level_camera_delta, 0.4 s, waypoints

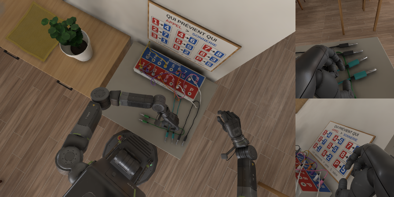R 362 853 54, -35 60 72, -26 -80 54, 10, tips 17 29 106, 18 65 108, 6 43 74, -10 41 66, -21 39 60. L 129 1017 -28, -14 86 -48, -96 0 29, 10, tips 18 -29 107, 18 -65 108, 6 -43 75, -10 -40 66, -21 -39 59. Base. Camera 1050, 0 99 15, 100 0 0

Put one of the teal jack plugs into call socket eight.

R500500500500500500501t500500500i499500500m500500500r500500500l499500500 L492521470500499500499t500500500i500500500m500500500r500500500l500500500 B500500500
